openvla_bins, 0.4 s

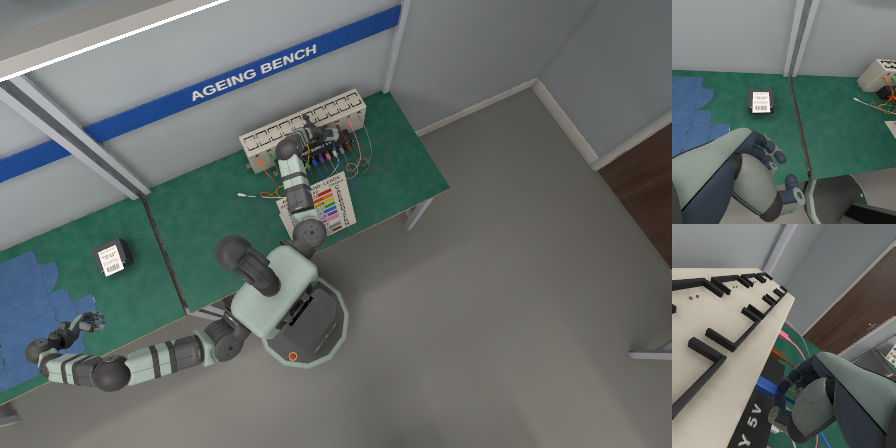R -24 -394 1798, -5 10 99, 97 -24 7, 0, tips 13 30 90, 16 44 92, 5 37 53, -8 36 47. L -770 322 1317, 78 5 63, 54 45 -71, 10, tips 14 -24 90, 14 -55 91, 6 -37 63, -8 -34 55. Base. Camera 2523, 2 -30 -95

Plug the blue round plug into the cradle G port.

122 120 130 128 127 127 1 128 132 126 128 125 126 128 128 128 128 128 128 128 128 128 128 128 128 30 128 128 128 128 128 128 128 128 128 128 128 128 128 128 128
